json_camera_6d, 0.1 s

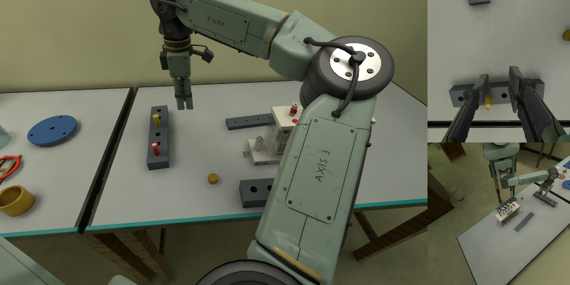R -85 -127 580, 1 70 72, 8 72 -69, 32. Base. Head 26 46. Camera 482, 0 -69 -72
{"arm": {"position": [-0.085, -0.127, 0.580], "rotation": [0.997, -0.060, 0.049, 0.077, 0.715, -0.695], "gripper": 0.032}, "base": [0.000, 0.000, 0.000], "head": [0.453, 0.803]}

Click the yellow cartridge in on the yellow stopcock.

{"arm": {"position": [-0.137, -0.118, 0.603], "rotation": [0.993, -0.085, 0.085, 0.120, 0.719, -0.685], "gripper": 0.032}, "base": [0.000, 0.000, 0.000], "head": [0.454, 0.803]}
